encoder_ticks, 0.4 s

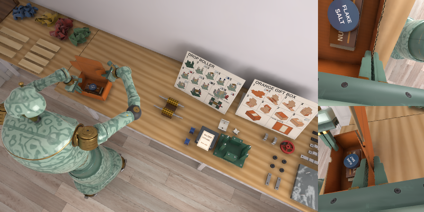R joints 65 33 -61 76 133 -71 -46, 555 -68 144, 3 85 -53, 100 -3 1, 13. L joints 48 27 -53 110 101 -120 13, 416 80 66, 0 -26 -97, -100 3 -1, 3. Torso joints 363. Base. Camera -140 -699 1527, 38 13 -92, 28 -96 -2
2785,2425,1349,2913,3558,1235,1526,13,2599,2360,1445,3298,3195,682,2192,3,363,0,0,2048

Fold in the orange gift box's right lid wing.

2785,2425,1349,2914,3555,1239,1529,0,2593,2361,1447,3296,3192,687,2185,30,363,0,0,2048
